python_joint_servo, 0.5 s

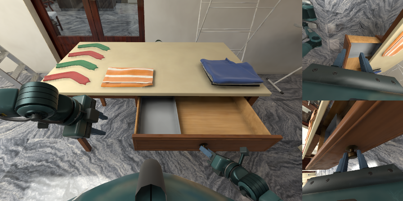R joints -27 40 -13 112 -158 14 -133, 384 -246 56, 79 33 -51, -1 -83 -56, 27. L joints 96 66 -105 138 -111 60 -15, 373 164 267, 34 -30 -89, 94 0 35, 42. Torso joints 381. Base. Head 0 45. Camera 112 0 643, 71 0 -70, 0 -100 0
right.servo_j([-0.477, 0.690, -0.226, 1.947, -2.750, 0.247, -2.330])
right.gripper.move(0.027)
left.servo_j([1.674, 1.144, -1.829, 2.413, -1.940, 1.042, -0.259])
left.gripper.move(0.042)
torso.move(0.381)
base.move(0.000, 0.000, 0.000)
head.move(-0.001, 0.780)

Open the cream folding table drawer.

right.servo_j([-0.547, 0.666, -0.174, 1.981, -2.710, 0.233, -2.401])
right.gripper.move(0.000)
left.servo_j([1.674, 1.144, -1.829, 2.415, -1.942, 1.043, -0.257])
head.move(-0.001, 0.779)
